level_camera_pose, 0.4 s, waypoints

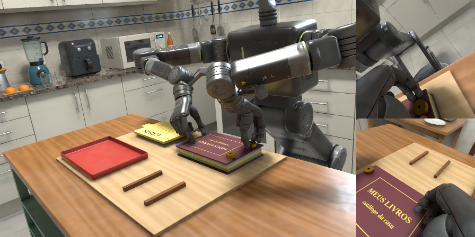R 24 339 923, 40 88 -25, -54 0 -84, 34, tips 15 13 124, 15 80 125, 6 44 74, -10 40 67, -22 39 60. L 170 334 819, 0 100 1, -70 1 -72, 31, tips 15 -24 124, 24 -70 125, 6 -70 125, -10 -40 66, -22 -39 60. Base. Camera 395, -3 29 96, 99 12 0
R506585481540588475446500416034t500500500i500500500m500500500r500500500l500500500 L543583455500600501430501428031t500500500i500500500m500500500r500500500l500500500 B500500500

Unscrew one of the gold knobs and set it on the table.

R506586481539588474446500416033t495501500 L543584455500600500400500500031
